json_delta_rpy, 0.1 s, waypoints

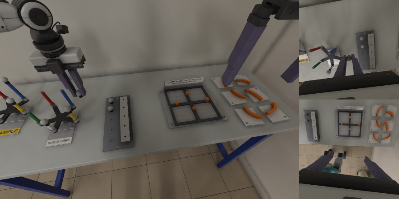R 360 -254 334, 0 0 -100, 0 -100 0, 128. L 512 242 158, 0 -1 -100, 10 -100 1, 21. Base. Camera 148 -5 515, 66 -4 -75, -6 -100 0

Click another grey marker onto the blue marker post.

{"right": {"position": {"x": 0.4, "y": -0.1, "z": 0.0}}, "left": {"position": {"x": 6.7, "y": 22.0, "z": 15.7}, "rotation": {"roll": 0.4, "pitch": 0.3, "yaw": -0.1}, "grip": 0.00}, "base": {"forward": -0.4, "left": 0.0, "turn_left": 0.0}}
